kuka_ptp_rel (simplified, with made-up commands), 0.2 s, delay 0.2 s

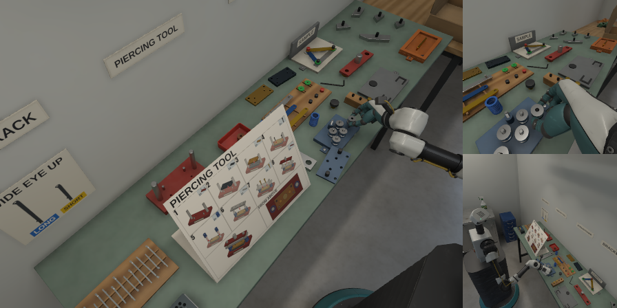R joints -1 45 112 8 -68 103, 493 -464 57, 57 20 -80, 33 -94 0, 11, tips 15 30 124, 15 66 125, 7 45 63, -10 43 56, -22 41 51. Torso joints 337. Base. Camera 384 379 917, 35 -46 -82, -81 -58 -2

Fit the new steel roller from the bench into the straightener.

PTP_REL {A1 -0.06, A2 -0.56, A3 -0.45, A4 -0.45, A5 0.47, A6 -0.23}
GRIP(0.0)
